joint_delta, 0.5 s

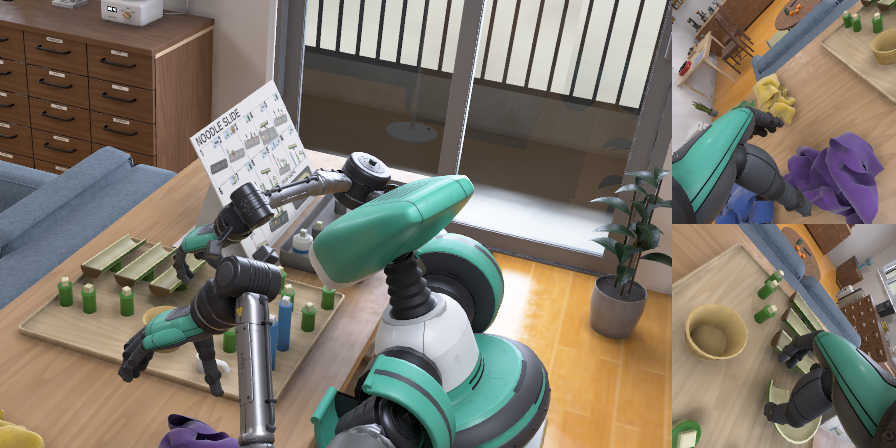R joints 131 40 -85 114 71 -100 70, 556 -107 92, -2 -19 -98, 100 -7 -1, 56, tips 15 11 124, 24 82 125, 6 82 125, -10 40 66, -21 39 60. L joints 153 86 -74 131 103 -104 46, 397 289 206, 0 0 -100, -100 0 0, 96, tips 15 12 123, 21 -106 124, 4 -106 125, -13 -107 122, -28 -104 102. Torso joints 65. Base. Camera -65 1146 975, 25 -84 -47, -94 -33 9

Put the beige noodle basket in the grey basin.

R511289476324478495489501t500500500i499500500m500500500r500500500l500500500 L502498502498502498501500 T499 B500500500
